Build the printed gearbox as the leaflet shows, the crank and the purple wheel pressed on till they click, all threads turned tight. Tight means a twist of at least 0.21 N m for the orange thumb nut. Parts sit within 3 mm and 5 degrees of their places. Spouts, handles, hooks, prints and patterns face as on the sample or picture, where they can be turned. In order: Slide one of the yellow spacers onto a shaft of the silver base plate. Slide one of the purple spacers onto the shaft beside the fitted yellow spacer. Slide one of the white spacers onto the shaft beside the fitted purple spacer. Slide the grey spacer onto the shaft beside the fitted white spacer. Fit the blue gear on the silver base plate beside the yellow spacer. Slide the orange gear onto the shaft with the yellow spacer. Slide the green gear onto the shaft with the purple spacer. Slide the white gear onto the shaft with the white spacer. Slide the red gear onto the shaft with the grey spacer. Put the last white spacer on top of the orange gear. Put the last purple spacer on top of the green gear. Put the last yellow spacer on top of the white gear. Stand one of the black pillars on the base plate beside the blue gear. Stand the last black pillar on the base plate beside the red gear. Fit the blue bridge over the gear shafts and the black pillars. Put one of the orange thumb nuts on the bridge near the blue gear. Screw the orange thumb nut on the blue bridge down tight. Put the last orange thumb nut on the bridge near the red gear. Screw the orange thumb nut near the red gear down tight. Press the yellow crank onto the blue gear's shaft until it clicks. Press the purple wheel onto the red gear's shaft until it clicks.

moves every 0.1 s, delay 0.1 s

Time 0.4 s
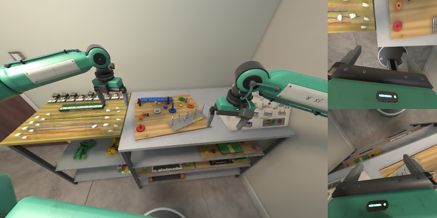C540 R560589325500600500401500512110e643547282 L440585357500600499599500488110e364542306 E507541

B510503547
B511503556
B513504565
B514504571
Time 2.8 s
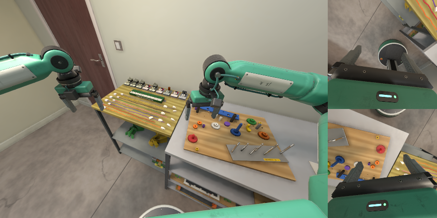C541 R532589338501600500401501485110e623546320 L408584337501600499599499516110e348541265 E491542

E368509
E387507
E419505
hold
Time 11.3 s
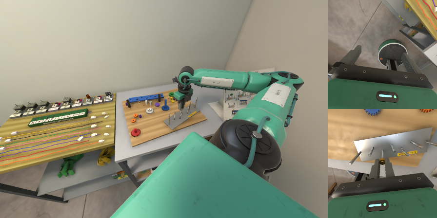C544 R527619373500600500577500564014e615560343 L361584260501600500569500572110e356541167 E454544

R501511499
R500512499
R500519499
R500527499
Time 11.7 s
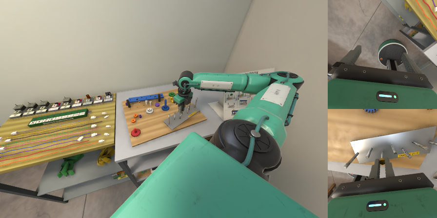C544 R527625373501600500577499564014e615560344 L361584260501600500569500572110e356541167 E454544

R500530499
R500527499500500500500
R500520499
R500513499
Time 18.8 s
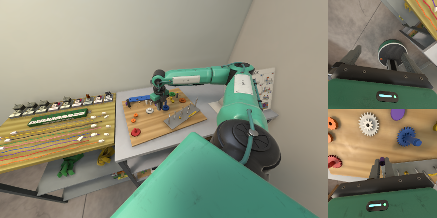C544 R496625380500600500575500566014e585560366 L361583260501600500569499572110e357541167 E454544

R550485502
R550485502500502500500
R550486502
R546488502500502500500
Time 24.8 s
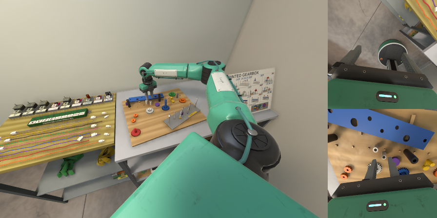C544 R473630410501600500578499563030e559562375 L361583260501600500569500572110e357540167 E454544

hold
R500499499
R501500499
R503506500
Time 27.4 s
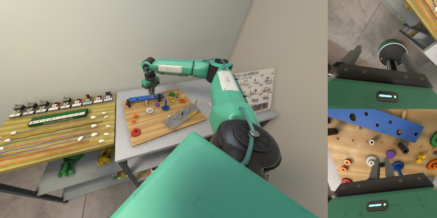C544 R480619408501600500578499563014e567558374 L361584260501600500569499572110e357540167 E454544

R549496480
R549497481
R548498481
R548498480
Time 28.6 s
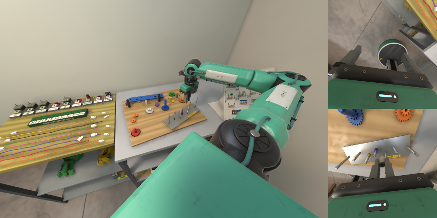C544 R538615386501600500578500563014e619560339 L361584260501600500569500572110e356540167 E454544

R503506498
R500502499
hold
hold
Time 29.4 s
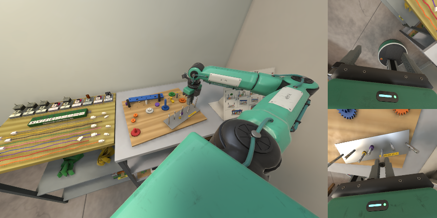C544 R541619385501600499578500563014e621560336 L361583260501600500569500572110e357540167 E454544

R500520499
R500527499
R500529499
R500527499
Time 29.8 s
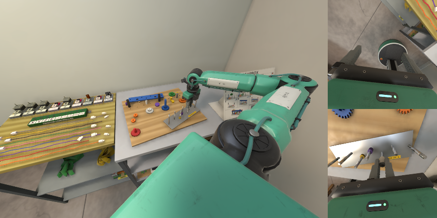C544 R541628385501600499578500563014e620560337 L361583260501600500569500572110e357540167 E454544

R500520499
R500513499
R500507499
hold
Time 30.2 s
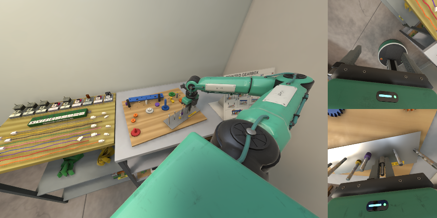C544 R541637384501600500578500563014e619559339 L361583260501600500569500572110e357540167 E454544

hold
R500499499500500500510
hold
R500498499
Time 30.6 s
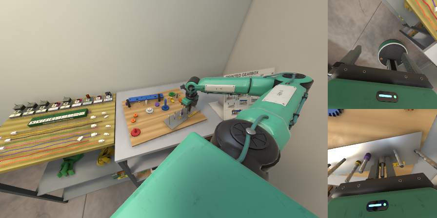C544 R541638385501600500578499563024e619559339 L361583260501600500569500572110e357540167 E454544

R501489499
R501477499
R500464498e504503494
R499457501500500500506e502504497
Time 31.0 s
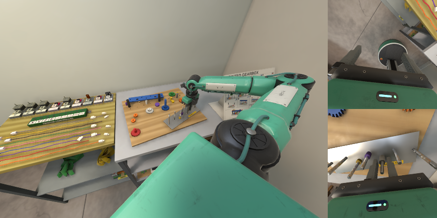C544 R541633385501600500578499563024e619559338 L361583260501600500569500572110e357540167 E454544

R495465517e492503510
R490480534
R486493545
R485499548
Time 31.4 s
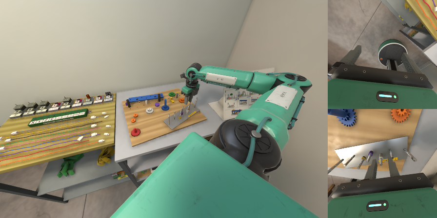C544 R538620394501600499578500563030e614560345 L361584260501600500569500572110e356540168 E454544

R485502549501500500500
R485502549
R484502549
R484502548
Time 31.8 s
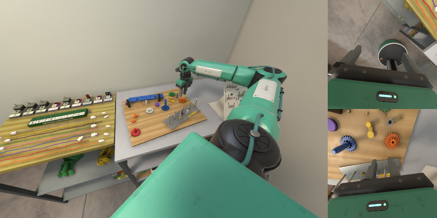C544 R533620413501600499578500563030e604559354 L361583260501600500569500572110e357540167 E454544

R486507543
R489512536e469500520
R494513521e479499512 Le499503502
R498512508
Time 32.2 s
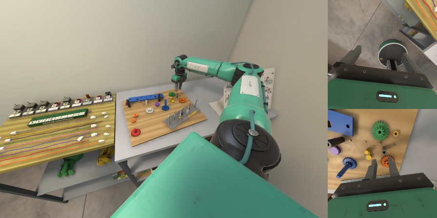C544 R526625432501600499578500563030e589559364 L361584260501600500569500572110e357540167 E454544

R501507501
hold
hold
hold
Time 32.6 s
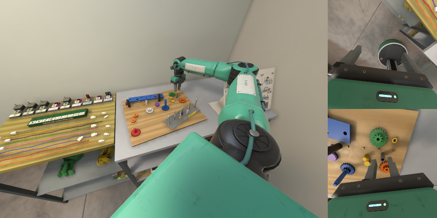C544 R526627434501600500578499563030e588559365 L361583260501600500569500572110e357540167 E454544

R502506496
R505513493
R504518494
R502519497
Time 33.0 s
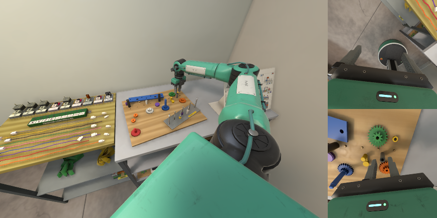C544 R527631432501600500578499563030e589560364 L361584260501600500569500572110e357540167 E454544

R500516499
R500511499
R500506499
hold
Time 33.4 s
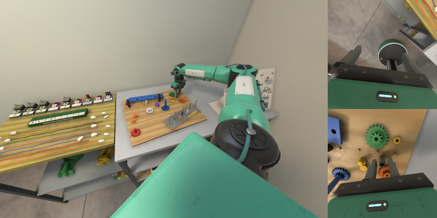C544 R528638432501600500578499563030e589562364 L361584260501600500569500572110e357540167 E454544

R500499498
R500498498500500500470
hold
hold
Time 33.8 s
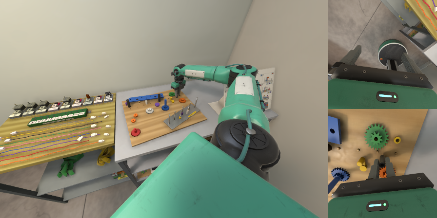C544 R528638432501600500578499563015e589562364 L361583260501600500569500572110e357540167 E454544

hold
hold
R500499499
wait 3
R501487498
R502476494
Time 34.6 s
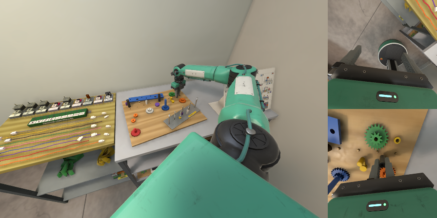C544 R528638432501600500578499563014e588562364 L361583260501600500569500572110e357540167 E454544

R509471480
R517472465
R521473457
R522475454
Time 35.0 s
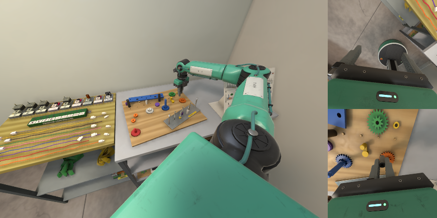C544 R532627422501600501578499563014e597560359 L361584260501600500569500572110e357540167 E454544

R522476453
R521476453
R520478456
R519482460e523504473
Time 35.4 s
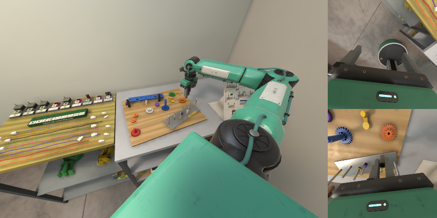C544 R541617403501600501578499563014e612559346 L361583260501600500569500572110e356540167 E454544

R513493472
R506503485
R502504494
hold
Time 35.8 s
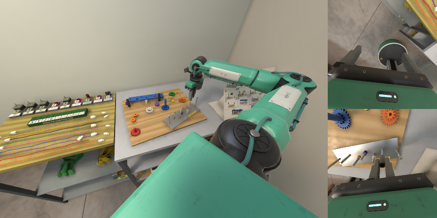C544 R545614394501600500578499563014e619559338 L361583260501600500569500572110e356540168 E454544

hold
hold
R501503498
R501508498
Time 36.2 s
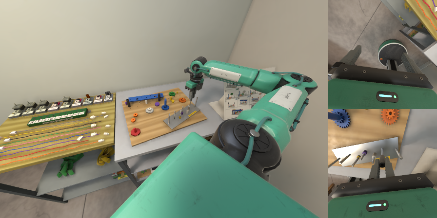C544 R546614394501600500578500563014e620559338 L361583260501600500569500572110e356540168 E454544

R500511499
R500513499
R500520499
R500526499
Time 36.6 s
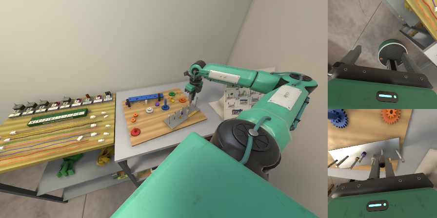C544 R546620394501600500578500563014e620559338 L361583260501600500569500572110e356540167 E454544

R500529499
R500527499
R500521499
R500513499
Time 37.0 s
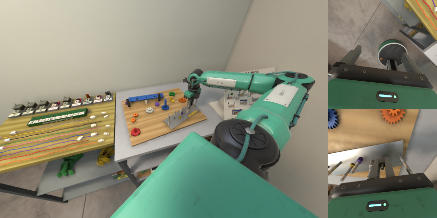C544 R546632394501600500578499563014e619558339 L361583260501600500569500572110e356540167 E454544

R500506499
hold
hold
R500499499500500500510
hold
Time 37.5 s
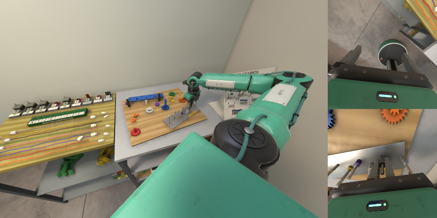C544 R546635394501600500578499563014e618558339 L361583260501600500569500572110e356540167 E454544

hold
hold
R501497498
R501489498
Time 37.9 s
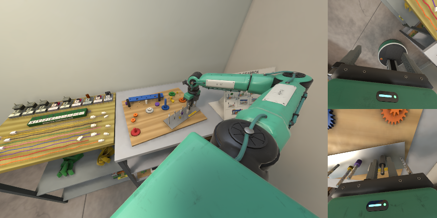C544 R546635394501600500578499563024e618558340 L361583260501600500569500572110e356540167 E454544

R500478499e502504497 Le499500501
R499464499
R494457500500500500506
R479467501
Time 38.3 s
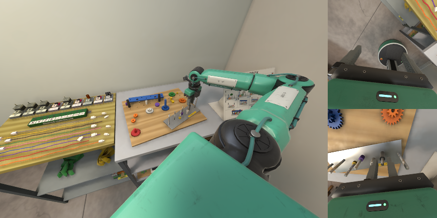C544 R545625394501600500578500563028e619560338 L361584260501600500569500572110e356541167 E454544

R460480505
R450488507
R449491507
R450492506
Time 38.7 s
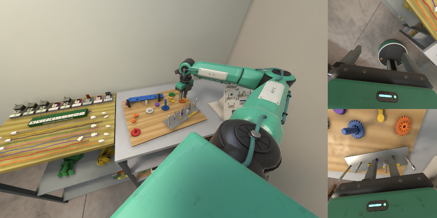C544 R529617396501600499578499563030e611559348 L361584260501600500569500572110e356541167 E454544

R450492505
R453493505
R459496505
R474502503
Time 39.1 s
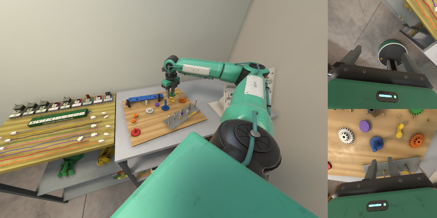C544 R508614399501600499578499563030e595558361 L361584260501600500569500572110e356541167 E454544

R488506501e488497507 Le500499502
R498505499
R500501499
hold
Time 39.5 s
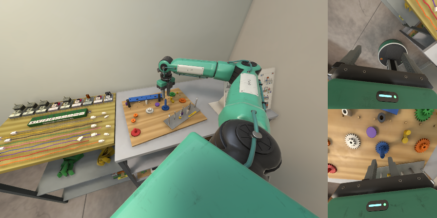C544 R503616400501600500578499563030e589558364 L361583260501600500569500572110e357540167 E454544

hold
R500509500
R500520500
R501528499
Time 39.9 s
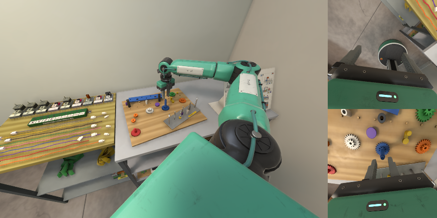C544 R503619400501600500578499563030e589558365 L361583260501600500569500572110e357540167 E454544

R501529499
R500524499
R500516499
R500508499
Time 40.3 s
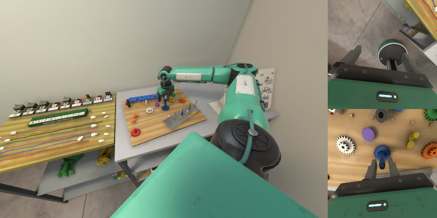C544 R503630400501600500578499563030e588560365 L361583260501600500569500572110e357540167 E454544

hold
hold
R501499499500500500470
hold
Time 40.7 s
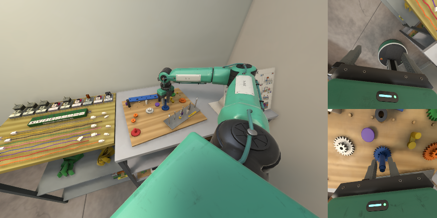C544 R503632400501600500578499563028e588561365 L361583260501600500569500572110e357540167 E454544

R500499499
hold
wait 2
R501488499
R502477497
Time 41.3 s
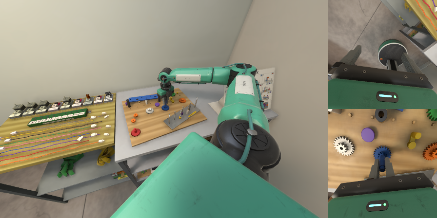C544 R503632400501600500578499563015e587561365 L361583260501600500569500572110e357540167 E454544

R504465491
R508460483
R514462472500501500500
R518469463
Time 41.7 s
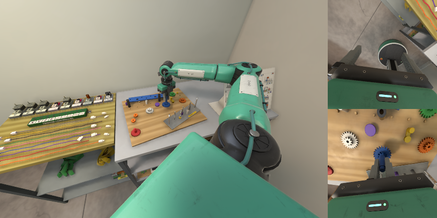C544 R505619397501600500578499563015e591559363 L361583260501600500569500572110e357540167 E454544

R521475458500501500500
R521479457500502500500
R520485459
R517492464
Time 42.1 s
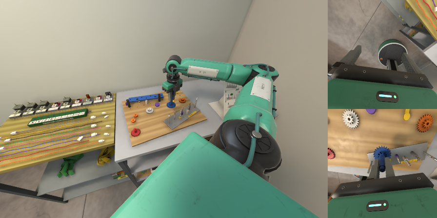C544 R512608381500600501579499561015e602558355 L361583260501600500569500572110e356540167 E454544

R511502477
R504509489
R501508497
hold
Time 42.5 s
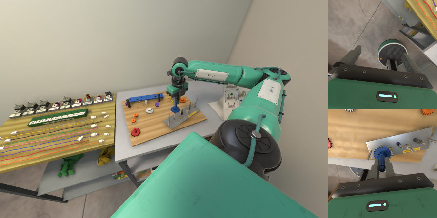C544 R517608371501600500580500561015e608559351 L361583260501600500569500572110e356540168 E454544

hold
hold
R500503499500501500500
R499507500
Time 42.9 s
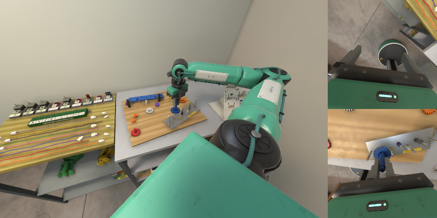C544 R517609371501600500579500561015e608559351 L361583260501600500569500572110e356540167 E454544

R499510500
R500513499
R501520499
R500527499
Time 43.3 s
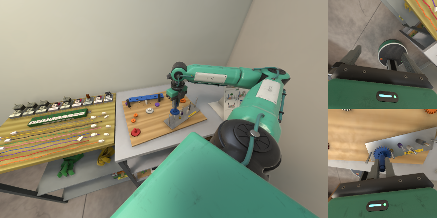C544 R517613371501600500580500560015e608559351 L361583260501600500569500572110e356540167 E454544

R500529499
R500527499
R500520499
R500513499
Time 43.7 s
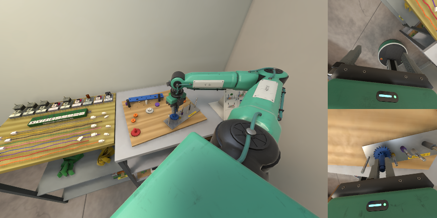C544 R517625371501600500580500560015e607559351 L361583260501600500569500572110e356540167 E454544

R500506499
hold
hold
R500499499
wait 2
R500499499500500500510
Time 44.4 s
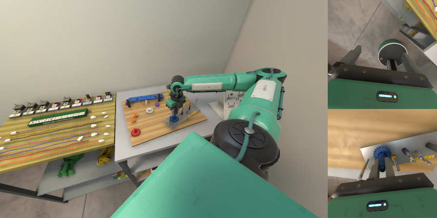C544 R517629371501600500580499560015e607560352 L361583260501600500569500572110e356540167 E454544

R500499499500500500509
hold
hold
R501494499
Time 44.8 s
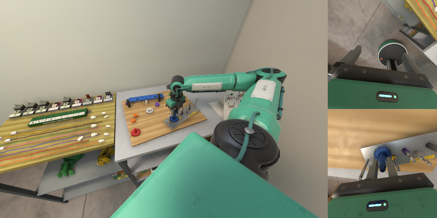C544 R517629371501600500580499560024e607560352 L361583260501600500569500572110e356540167 E454544

R501484499
R502472501500501500519
R503461505500503500500
R508468516500509500500
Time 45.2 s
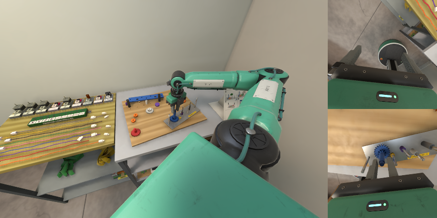C544 R517619372501600500581499558043e608559351 L361583260501600500569500572110e356540167 E454544

R514489532500517500500
R518507543500522500500
R520513547500523500500
R520514546501523500500
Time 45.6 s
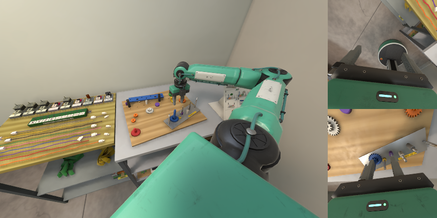C544 R523618386501600499593500537043e609559350 L361583260501600500569500572110e356540167 E454544

R519514546501523500500
R519515546501523500500
R519515546501523500500
R518514544501522500500
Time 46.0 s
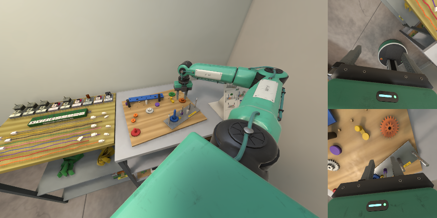C544 R531624406500600499600500504043e607559351 L361583260501600500569500572110e356540167 E454544

R517514540500520499500
R512513529501515499500e489501510
R506513515501509500500e492498507 Le501499501
R503509504
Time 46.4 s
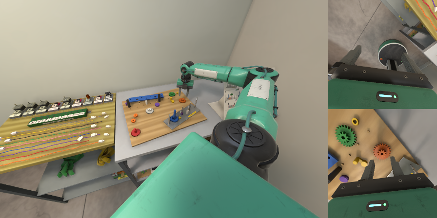C544 R538632421501600499597499478043e602560355 L361584260501600500569500572110e357540167 E454544

R501503501
hold
hold
hold
R500508498
